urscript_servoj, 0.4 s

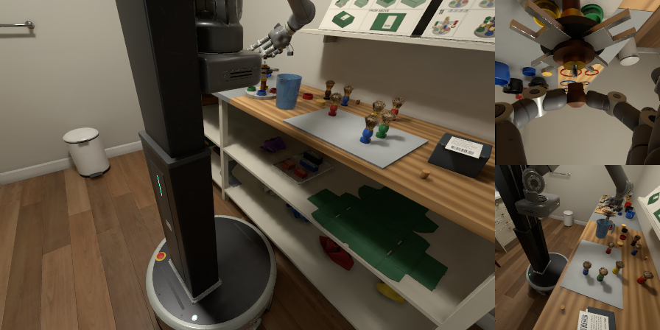R joints -38 47 -28 94 55 80 125, 595 374 1052, -10 71 -69, -99 -5 9, 20, tips 0 -24 157, 30 101 173, 0 19 160, -30 105 172. Torso joints 863. Base. Camera -310 -583 1226, 54 64 -55, 78 -63 3
servoj([-0.6581, 0.8143, -0.4898, 1.6410, 0.9674, 1.3946, 2.1775])
rq_move(221)
set_thumb([0.000, -0.024, 0.157])
set_index([0.030, 0.101, 0.173])
set_middle([0.000, 0.019, 0.160])
set_ring([-0.030, 0.105, 0.172])
set_torso([0.863])
set_base([0.000, 0.000, 0.0000])

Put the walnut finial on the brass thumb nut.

servoj([-0.6569, 0.8230, -0.4846, 1.6447, 0.9814, 1.3840, 2.1677])
rq_move(246)
set_thumb([0.000, -0.022, 0.157])
set_middle([0.000, 0.015, 0.158])
set_ring([-0.030, 0.111, 0.168])
